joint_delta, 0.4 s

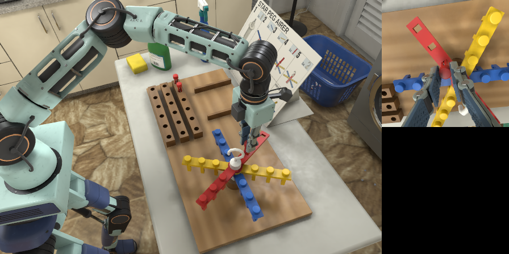R joints -34 65 -74 77 62 82 128, 617 -28 168, 0 1 -100, 26 -97 -1, 19. Torso joints 396. Base. Camera 419 -509 843, 6 65 -76, 98 -18 -8

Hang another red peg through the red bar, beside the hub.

R497527507518527476486481 T501 B500500500
